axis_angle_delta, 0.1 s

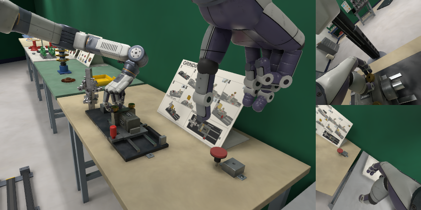R 501 -329 366, 0 0 -100, 98 17 0, 71, tips 15 4 124, 23 90 126, 6 90 125, -10 41 66, -22 39 59. L 439 271 120, 0 -1 -100, 92 38 0, 28, tips 16 -24 125, 24 -68 126, 6 -68 125, -10 -43 56, -22 -42 51. Base. Camera 328 -535 466, 32 87 -38, 94 -33 4

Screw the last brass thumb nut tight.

right position: 0.0 0.1 0.0; gripper: 7.1; thumb: 0.0 0.0 0.0; index: 0.0 0.0 0.0; middle: 0.0 0.0 0.0; ring: 0.0 0.0 0.0; little: 0.0 0.0 0.0
left position: -0.1 0.1 -0.1; rotation: 0.00 0.00 1.00 27.2; gripper: 3.0; thumb: 0.0 0.0 0.0; index: 0.0 -0.1 0.0; middle: 0.0 -0.2 0.0; ring: 0.1 0.2 0.2; little: 0.1 0.1 0.3
base: 0.0 0.0 0.0
